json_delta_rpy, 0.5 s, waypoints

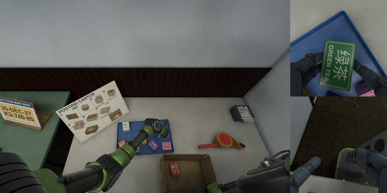R -24 -291 170, -55 -2 -84, -25 96 15, 67, tips 0 -43 145, 12 41 146, -12 41 147. L 468 -118 60, 36 -8 -93, -52 -84 -13, 45, tips 0 31 145, 12 -31 147, -12 -31 147. Base. Head 0 55. Camera 105 -3 1019, 57 0 -82, 0 -100 0

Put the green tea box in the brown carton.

{"right": {"position": {"x": -1.7, "y": 0.1, "z": 1.6}, "rotation": {"roll": 0.1, "pitch": 0.6, "yaw": 0.0}, "thumb": {"thumb_x": 0.0, "thumb_y": -0.1, "thumb_z": 0.0}, "index": {"index_x": 0.0, "index_y": 0.3, "index_z": 0.0}, "middle": {"middle_x": 0.0, "middle_y": 0.3, "middle_z": 0.0}}, "left": {"position": {"x": -9.5, "y": -20.4, "z": 81.4}, "rotation": {"roll": 3.0, "pitch": -0.5, "yaw": 6.6}, "grip": 0.24, "thumb": {"thumb_x": 0.0, "thumb_y": -9.1, "thumb_z": -2.3}, "index": {"index_x": 0.0, "index_y": 8.9, "index_z": -1.7}, "middle": {"middle_x": 0.0, "middle_y": 7.9, "middle_z": -1.2}}, "base": {"forward": 0.1, "left": 0.0, "turn_left": 0.0}, "head": {"pan": 0.1, "tilt": 0.0}}
